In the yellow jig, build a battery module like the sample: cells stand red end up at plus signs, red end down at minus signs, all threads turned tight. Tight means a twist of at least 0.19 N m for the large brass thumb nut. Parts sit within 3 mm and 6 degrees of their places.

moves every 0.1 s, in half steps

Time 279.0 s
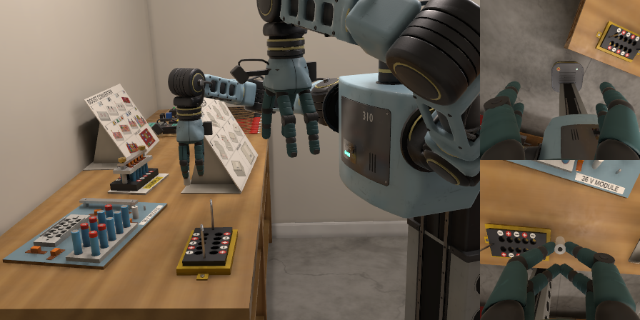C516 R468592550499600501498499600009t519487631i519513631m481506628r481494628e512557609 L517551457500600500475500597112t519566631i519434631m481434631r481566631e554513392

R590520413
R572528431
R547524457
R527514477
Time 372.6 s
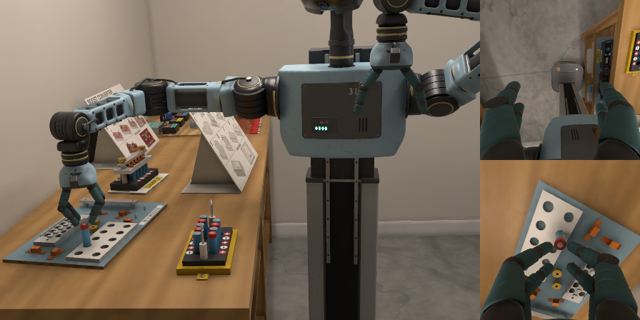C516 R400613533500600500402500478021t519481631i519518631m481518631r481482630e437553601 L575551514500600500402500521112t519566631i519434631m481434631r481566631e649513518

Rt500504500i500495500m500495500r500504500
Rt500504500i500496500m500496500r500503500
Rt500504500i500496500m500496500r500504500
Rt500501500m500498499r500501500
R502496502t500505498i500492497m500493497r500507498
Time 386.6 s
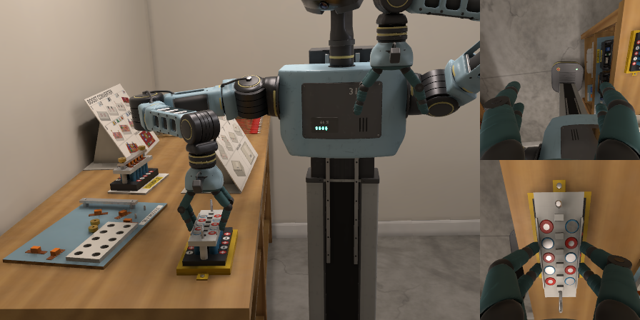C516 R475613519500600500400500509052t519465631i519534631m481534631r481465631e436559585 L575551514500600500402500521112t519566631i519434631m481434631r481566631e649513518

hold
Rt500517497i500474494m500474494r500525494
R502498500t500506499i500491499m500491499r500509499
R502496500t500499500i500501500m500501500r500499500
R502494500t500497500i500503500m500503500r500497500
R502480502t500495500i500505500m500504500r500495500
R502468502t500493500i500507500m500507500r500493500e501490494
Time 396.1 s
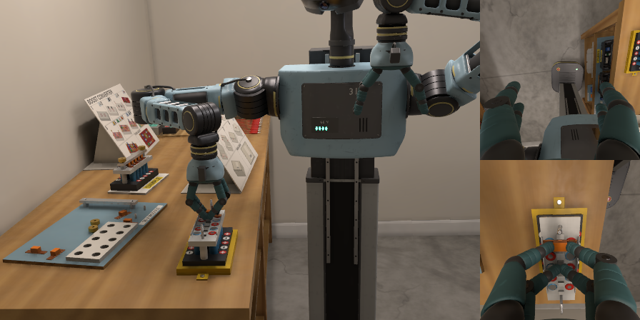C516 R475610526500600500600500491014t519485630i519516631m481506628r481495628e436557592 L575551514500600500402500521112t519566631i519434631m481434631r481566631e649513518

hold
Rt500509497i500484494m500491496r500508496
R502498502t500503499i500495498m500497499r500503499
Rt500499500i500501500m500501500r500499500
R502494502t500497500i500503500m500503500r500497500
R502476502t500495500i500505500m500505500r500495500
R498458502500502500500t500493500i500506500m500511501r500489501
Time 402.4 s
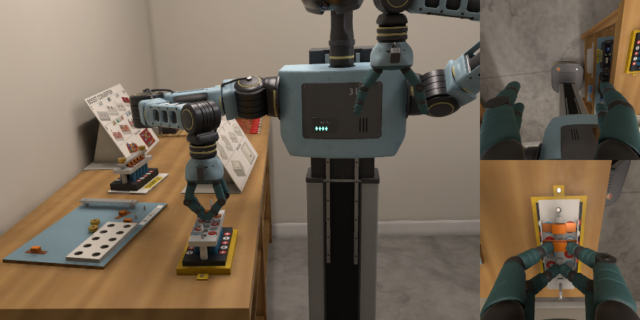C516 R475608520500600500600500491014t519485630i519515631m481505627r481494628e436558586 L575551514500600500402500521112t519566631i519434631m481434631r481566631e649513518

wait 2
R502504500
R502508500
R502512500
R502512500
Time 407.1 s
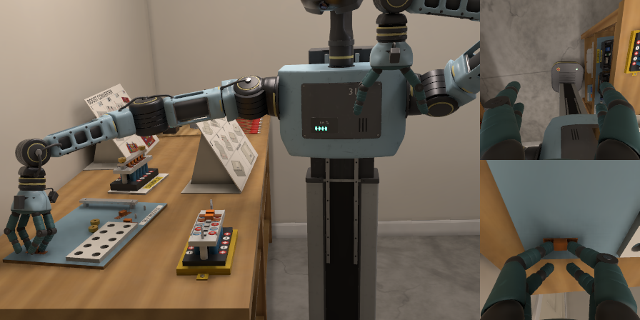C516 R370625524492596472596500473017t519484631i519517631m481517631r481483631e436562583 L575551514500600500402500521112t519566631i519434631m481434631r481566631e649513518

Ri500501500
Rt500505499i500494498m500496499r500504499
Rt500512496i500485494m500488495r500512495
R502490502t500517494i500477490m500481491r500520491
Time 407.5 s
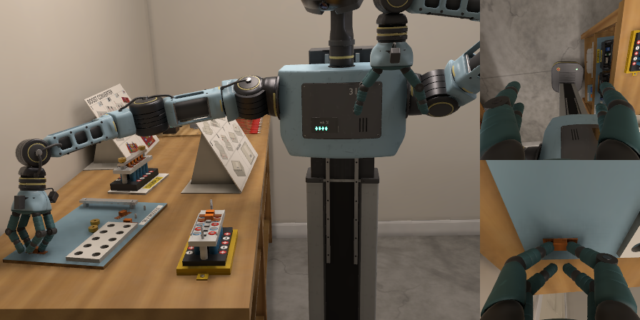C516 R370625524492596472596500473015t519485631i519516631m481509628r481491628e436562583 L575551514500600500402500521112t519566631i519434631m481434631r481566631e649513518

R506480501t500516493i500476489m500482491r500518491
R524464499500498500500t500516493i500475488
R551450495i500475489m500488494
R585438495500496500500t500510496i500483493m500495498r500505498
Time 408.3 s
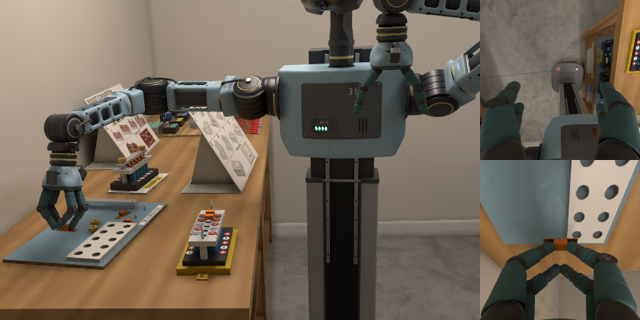C516 R394610522492596472597501477014t519486631i519516631m481506627r481494627e437552602 L575551514500600500402500521112t519566631i519434631m481434631r481566631e649513518

R658456489500492498500t500514495i500477490m500490495r500510495
R656464488500492496500i500478490r500509495
R656470488500492496500t500513495i500480491m500492496r500508496
R656472488500490496500t500512495i500481492m500493497r500507497
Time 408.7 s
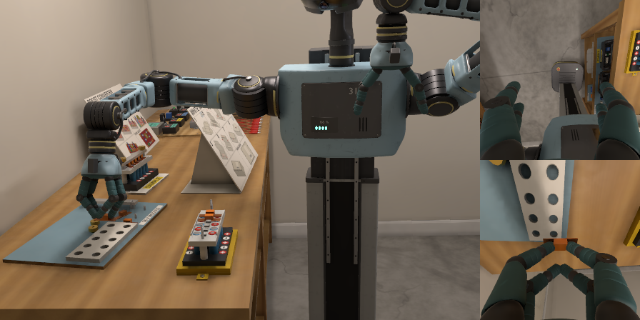C516 R418604520494596471598501481014t519486631i519516631m481506627r481495627e439548610 L575551514500600500402500521112t519566631i519434631m481434631r481566631e649513518

R658476489500490498500t500511495i500482492m500494497r500505497
R656478488t500511496i500483493m500495498
R656484488500492498500t500510496r500504498
R656492488500492498500t500511496i500482493m500494497r500506497
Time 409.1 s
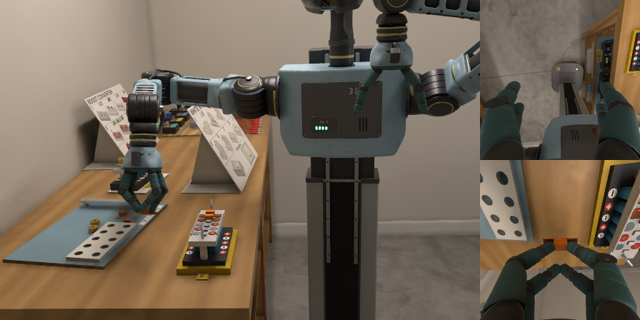C516 R442601518495596471599501485014t519486631i519516631m481506627r481494627e439548610 L575551514500600500402500521112t519566631i519434631m481434631r481566631e649513518

R656502488500492498500i500481492
R648512490500492498500
R638520490498492498500
R615526492
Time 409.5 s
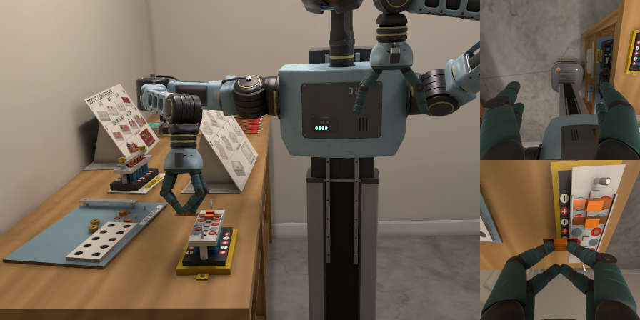C516 R465603516496596471599501489014t519486631i519516631m481506627r481494627e437550603 L575551514500600500402500521112t519566631i519434631m481434631r481566631e649513518

R593526494498494498500
R561518498t500510496i500484493m500496498r500504498
R532510499t500506498i500489496m500501500r500499500
Rt500505499i500490497m500503501r500497501
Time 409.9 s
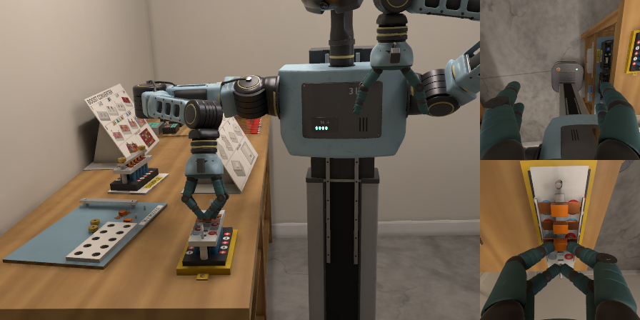C516 R474606515497596471600500491015t519485631i519516631m481507628r481493628e436554596 L575551513500600500402500521112t519566631i519434631m481434631r481566631e649513518

Rr500498501
Rt500506498m500501501
hold
R502502502
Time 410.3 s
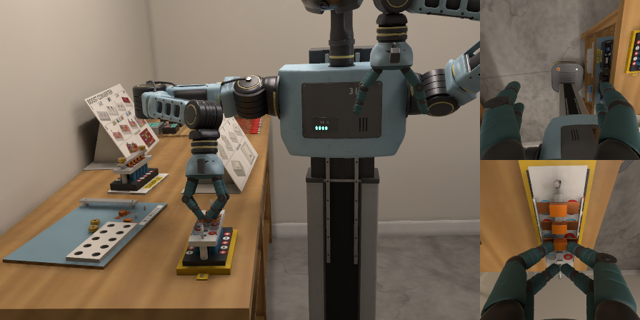C516 R475606515498596471600500491015t519485631i519516631m481509629r481491628e436554596 L575551514500600500402500521112t519566631i519434631m481434631r481566631e649513518

R500506502i500491497m500501500
R500510502r500499500
R500512502t500505498
R500510502
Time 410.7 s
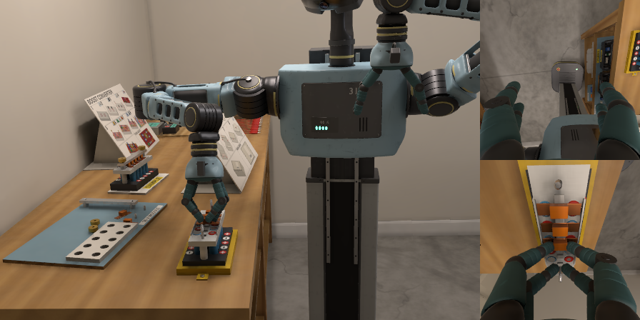C516 R474608515498596471600500491015t519485631i519516631m481510629r481491628e436554596 L575551514500600500402500521112t519566631i519434631m481434631r481566631e649513518

hold
Rt500507498i500489496m500499500r500502500
Rt500508497i500487495m500496499r500504499
Rt500510497i500485494m500494498r500506498
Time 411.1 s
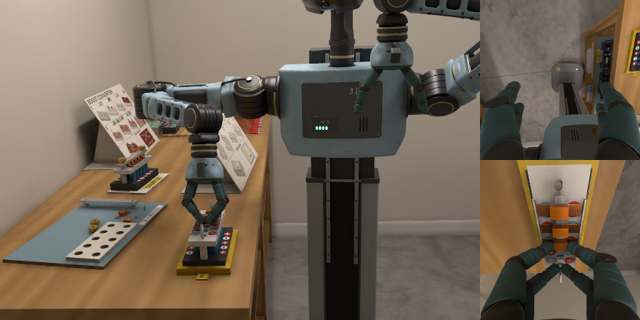C516 R474609515498596471600500491015t519485631i519516631m481508628r481493628e436554596 L575551514500600500402500521112t519566631i519434631m481434631r481566631e649513518

Rt500511496i500483493m500493497r500507497
Rt500509497i500487495m500495498r500505498
Rt500503499i500495498m500499499r500501499
R502498502t500499500i500501500m500502500r500498500
Rt500496500i500503500m500504501r500496501
R502494502t500494500i500505500m500506501r500494501
R502476502t500493500i500506500m500510502r500489502
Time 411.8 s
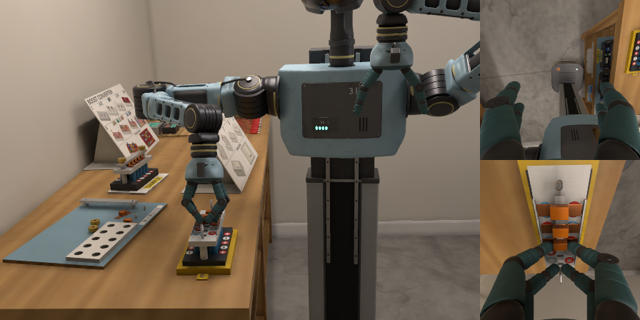C516 R474608515498596471600500491021t519481631i519519631m481510628r481491628e436554596 L575551514500600500402500521112t519566631i519434631m481434631r481566631e649513518

R500456504t500496500i500504500m500510502r500489502
R480446516500492500500t500499500i500501500m500508502
R457448530506482501500m500505501r500495501
R418454550534468502500m500503501r500497501
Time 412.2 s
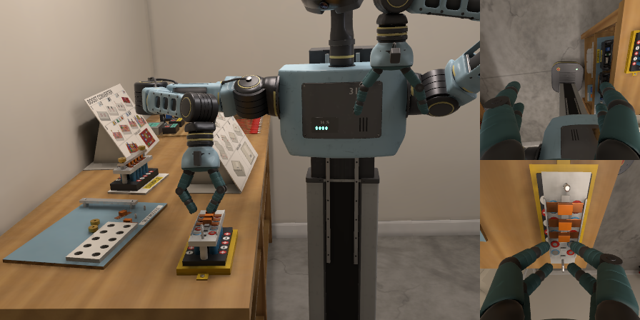C516 R472602517499596471600500494028t519478631i519523631m481520631r481480630e437552600 L575551513500600500402500521112t519566631i519434631m481434631r481566631e649513518

R393460565560458504500
R375464577558448504500
R375470583538446504500m500501500r500499500e511486545
R389480579518452502500e519478568
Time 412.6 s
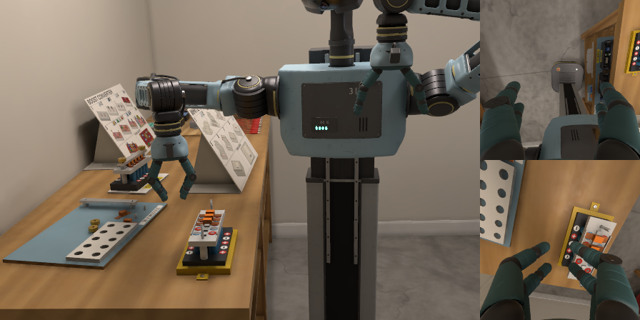C516 R453596528501600497598500520028t519478631i519522631m481521631r481479631e437549604 L575551513500600500402500521112t519566631i519434631m481434631r481566631e649513518

R414490567506464503500e520484562
R447496545504478502500
hold
hold
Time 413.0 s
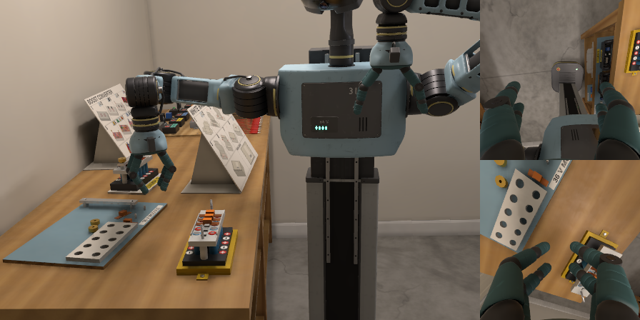C516 R442595536500600500594500535028t519478631i519522631m481522631r481478631e440547612 L575551514500600500402500521112t519566631i519434631m481434631r481566631e649513518

R500500502
hold
hold
hold
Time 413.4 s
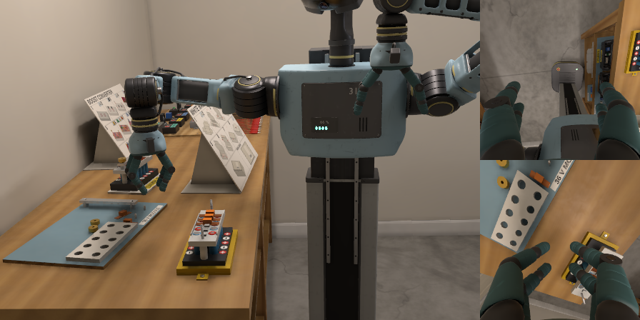C516 R442595536500600500593500536028t519478631i519522631m481522631r481478631e440547612 L575551514500600500402500521112t519566631i519434631m481434631r481566631e649513518

B499500500
B491499504
B477498511
B461496518
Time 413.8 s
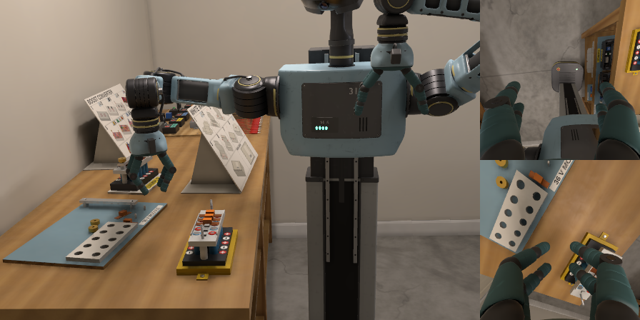C516 R443595537500600501593500537028t519478631i519522631m481522631r481478631e440547615 L576552516500600501402500519112t519566631i519434631m481434631r481566631e651513524

B450494523
B445493525
B446494524
B454495521
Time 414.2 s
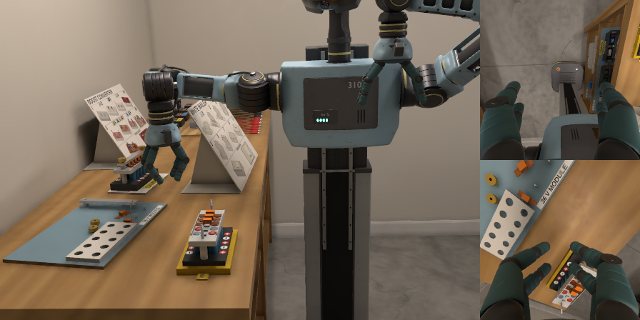C516 R449594554500600500590500543028t519478631i519522631m481522631r481478631e441547628 L584551542500600499401500513112t519566631i519434631m481434631r481566631e657513552

B467496516
R501502492 B484498508
hold
hold
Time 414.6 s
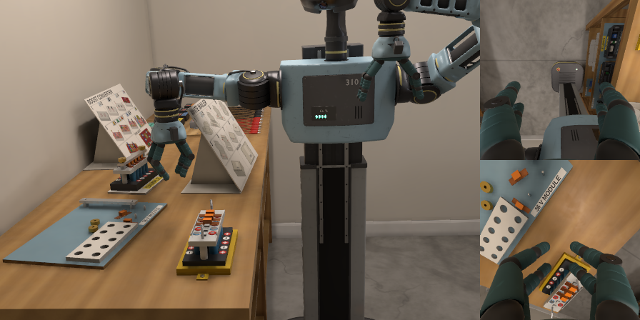C516 R451595559500600500589500546028t519478631i519522631m481522631r481478631e441547633 L586551551500600499400500510112t519566631i519434631m481434631r481566631e659513563

hold
hold
hold
hold
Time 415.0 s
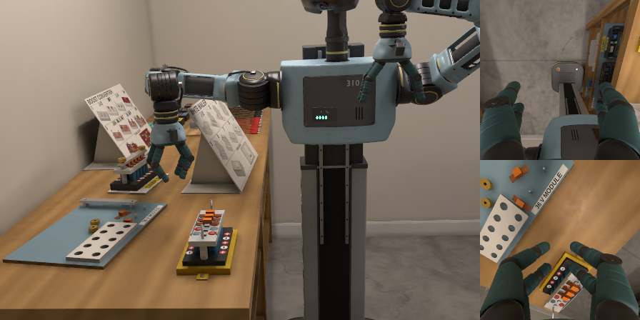C516 R451595558500600500589500546028t519478631i519522631m481522631r481478631e441547633 L586551550500600500400500510112t519566631i519434631m481434631r481566631e659513563

hold
hold
R483512512490494495500
R461526526481486490500
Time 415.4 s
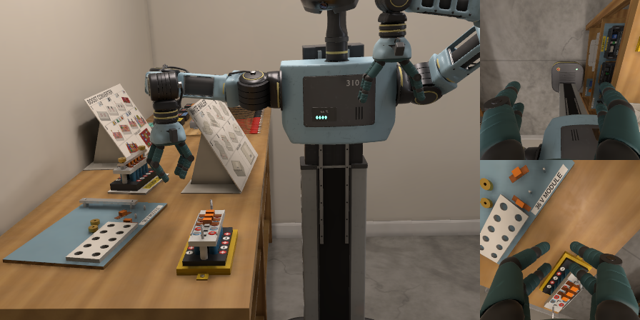C516 R451595558500600500589500546028t519478631i519522631m481522631r481478631e441547634 L586551550500600500400500510112t519566631i519434631m481434631r481566631e659513563

R435544545474476483500
R414558555470468481500
R397572563470462479500e534502576
R386580566472460481500
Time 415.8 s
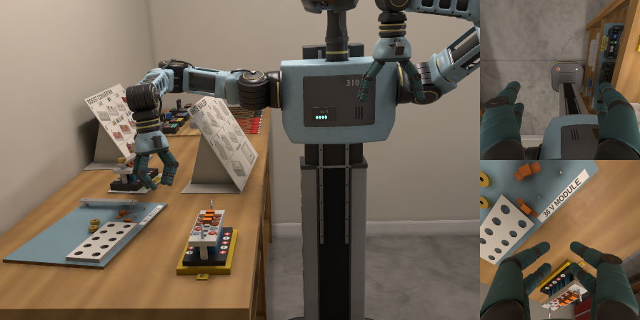C516 R439604565512598486580498560028t519478631i519522631m481522631r481478631e446544648 L586551550500600500400500510112t519566631i519434631m481434631r481566631e659513563

R386582566479460486500
R393580561488462495500
R412568553494466499500
R433552541498474502500
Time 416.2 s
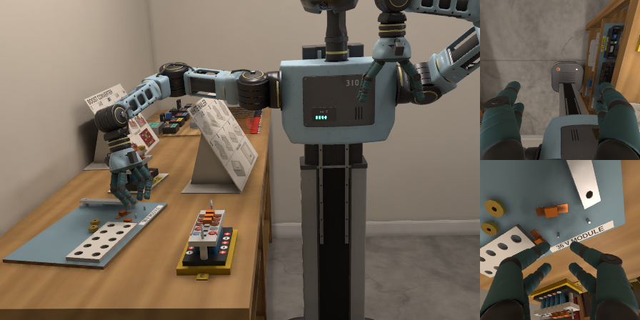C516 R421617574523595481566499575028t519478631i519522631m481522631r481478631e447547649 L585551550500600500400500510112t519566631i519434631m481434631r481566631e659513563

R459532528500482502500
R480516514
hold
hold
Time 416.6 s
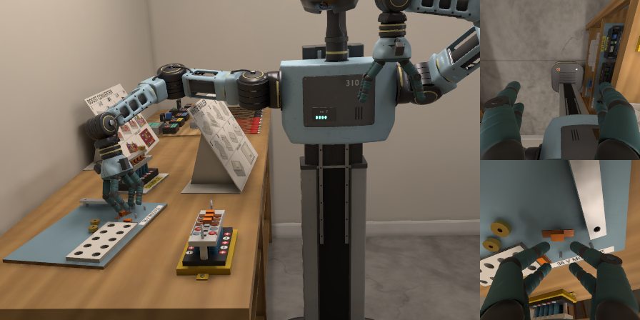C516 R416621578524595482560500580028t519478631i519522631m481522631r481478631e446548648 L586551550500600500400500510112t519566631i519434631m481434631r481566631e659513563

hold
hold
R496498502
R492498503500498502500
R492498503
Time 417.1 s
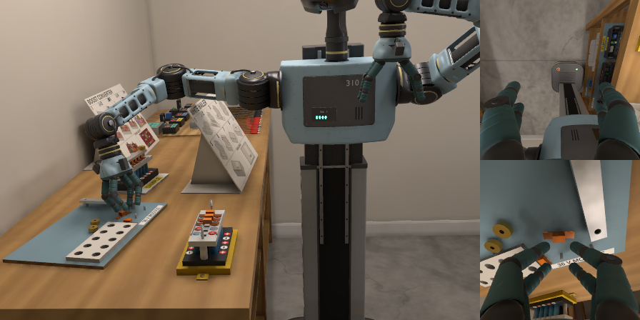C516 R415621578523596483560500580028t519478631i519522631m481522631r481478631e446548647 L586551550500600500400500510112t519566631i519434631m481434631r481566631e659513563

hold
hold
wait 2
R504514502t500505500i500495500m500495500r500504500
R504528500
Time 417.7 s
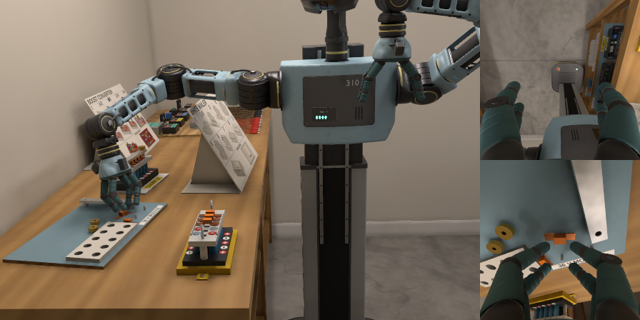C516 R415622578523596483559500581026t519479631i519521631m481521631r481479631e446548647 L586551550500600500400500510112t519566631i519434631m481434631r481566631e659513563

R504528500t500505500i500495500r500504500
Rt500505500i500495500m500495500r500504500
Ri500496500r500504500
Rt500503499i500495498m500497499r500503499
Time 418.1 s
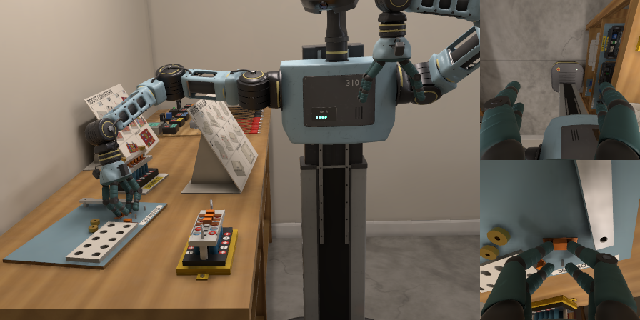C516 R415625578523596483559500581017t519484632i519517632m481515631r481484631e445548646 L586551550500600500400500510112t519566631i519434631m481434631r481566631e659513563

Rt500508496i500486494m500489495r500511495
Rt500514493i500478490m500481491r500519491
R502494502t500516493i500477489m500481490r500519491
R502484502i500476489m500487493
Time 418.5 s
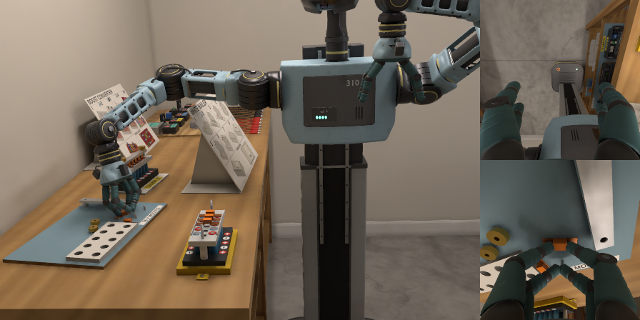C516 R415625578523596483559500581014t519485630i519516631m481505627r481494627e445548646 L586551550500600500400500510112t519566631i519434631m481434631r481566631e659513563

R502472502t500513495i500480491m500491496r500509496
R506462499t500508498i500487496m500498500r500502500e505502511
R520460482498508500500t500506498i500489496m500500501r500499500
R538460460498518500500t500507498
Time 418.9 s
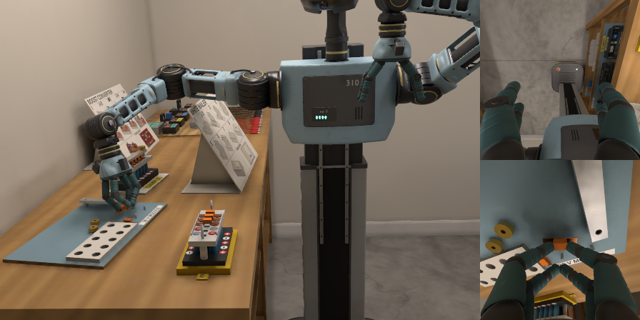C516 R415620577523596482560500580015t519485631i519516631m481506628r481493627e446548647 L586551550500600500400500510112t519566631i519434631m481434631r481566631e659513563

R561460432500530500500r500501500
R580456408500540500500m500499499
R598456390500546498500
R607454379498552498500t500508497i500487495m500498498r500503499
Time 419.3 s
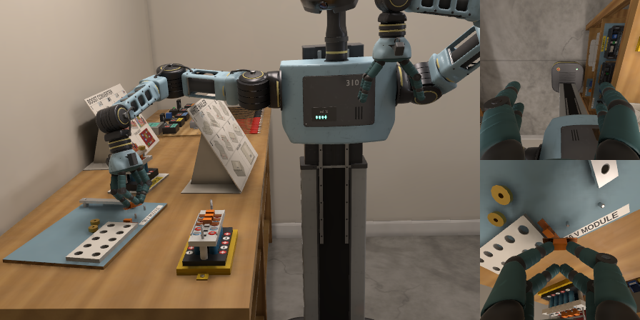C516 R426614564519596479574500567015t519485631i519516631m481507628r481492628e445547645 L586551550500600500400500510112t519566631i519434631m481434631r481566631e659513563

R612458373498554498500t500509497i500485494m500495498r500505498e476512441
R614460373498556500500t500511496i500482493m500493497r500507497e474520425
R614460371498558500500t500513495i500480492m500491496r500509496
R614462371498558500500t500514494i500478490m500489494r500510494
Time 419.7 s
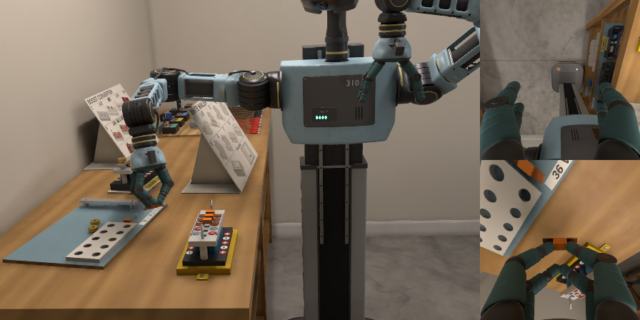C516 R443608543511596474591501542014t519485631i519516631m481506627r481494628e441550634 L586551550500600500400500510112t519566631i519434631m481434631r481566631e659513563

R614464371498558498500t500515494i500476489m500488494r500512494
R612468375498558498500i500477489r500511494
R607474381498556498500m500489494
R600478390498552500500e517528357
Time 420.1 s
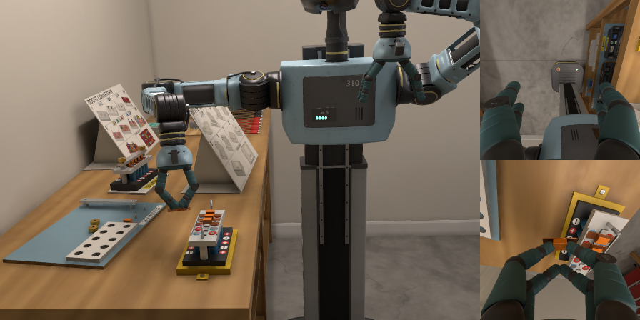C516 R460603523503596472599500512014t519485630i519516631m481505627r481494627e439555612 L586551550500600500400500510112t519566631i519434631m481434631r481566631e659513563

R584484408496544500500
R568492429498534500500
R543508456498522500500
R522522478t500512495i500481491m500493496r500507496
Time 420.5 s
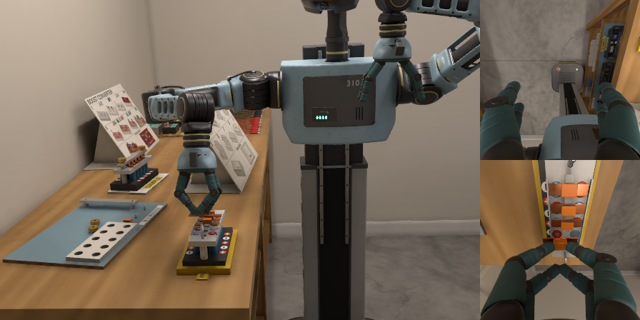C516 R472602510498596472600500492014t519485630i519516631m481505627r481494627e443558595 L586551550500600500400500510112t519566631i519434631m481434631r481566631e659513563

R509530495t500507498i500487496m500499500r500501500
R504528500t500506498i500490496m500501500r500499500
R502518502i500489496
hold
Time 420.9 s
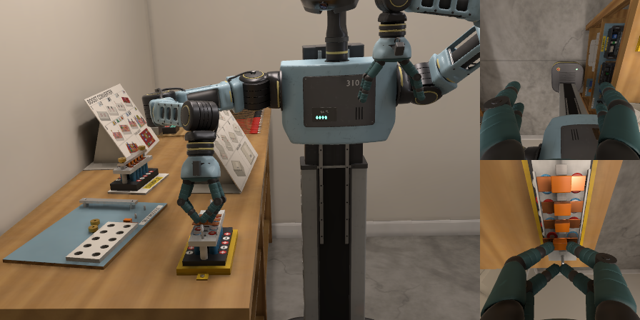C516 R473606509497596471599500490015t519485631i519516631m481507628r481492628e443559594 L586551550500600500400500510112t519566631i519434631m481434631r481566631e659513563

R502502502
hold
hold
R506498503
R508500503500498502500
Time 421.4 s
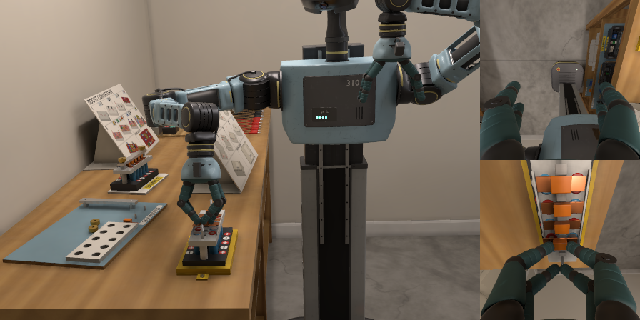C516 R473607509497596471599500490015t519485631i519516631m481507628r481492628e443560594 L586551550500600500400500510112t519566631i519434631m481434631r481566631e659513563

R510504503
R506506503
R504510502
R502510502
